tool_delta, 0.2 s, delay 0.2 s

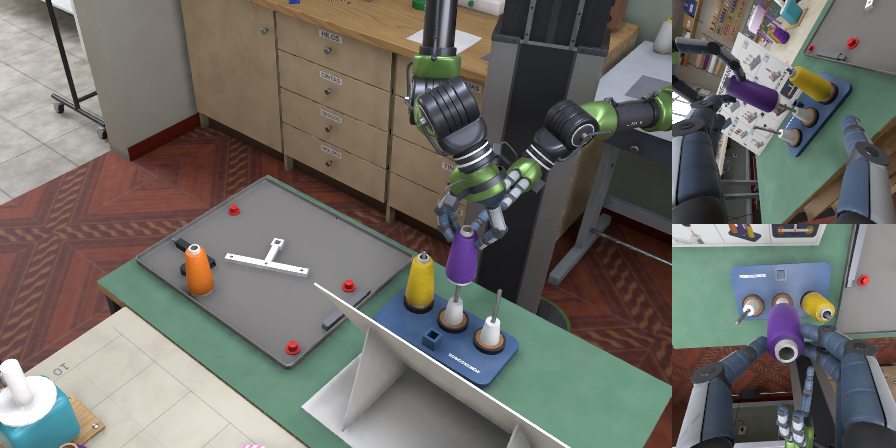R 220 737 866, -3 100 2, -79 -3 61, 31, tips 0 -24 144, 12 25 146, -12 24 146. L 283 789 993, -68 28 -67, -13 86 50, 126, tips 0 75 145, 12 -74 147, -12 -74 147. Base. Camera 1787, 0 63 77, 100 0 0

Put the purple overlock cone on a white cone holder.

R499498565500500500485t500518493i500483495m500484495 L500500500i500500500m500500500 B500500500
